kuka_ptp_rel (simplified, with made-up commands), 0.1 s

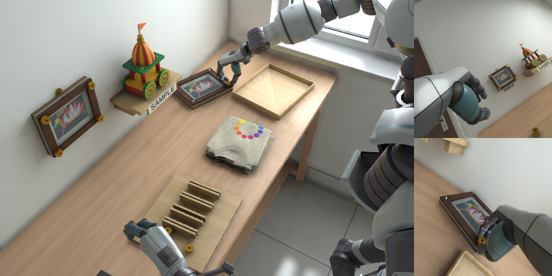R joints 110 59 -118 88 58 -32 51, 793 -428 54, -1 0 -100, 100 3 -1, 15, tips 22 41 152, 34 77 154, 9 76 153. L joints 122 112 -130 129 -81 -20 150, 533 472 247, 75 -15 -64, -63 13 -77, 24, tips 21 -35 153, 30 -80 155, 6 -80 155. Torso joints 490. Base. Camera 115 820 1112, 38 -60 -71, -85 -53 -1

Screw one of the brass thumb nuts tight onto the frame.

R: PTP_REL {A1 -1.07, A2 -0.56, A3 1.36, A4 0.83, A5 -4.25, A6 -5.25, A7 9.20}
R: GRIP(0.3)
L: PTP_REL {A1 -0.01, A2 -0.07, A3 -0.17, A4 -0.10, A5 -0.14, A6 -0.08, A7 0.11}
L: GRIP(24.3)
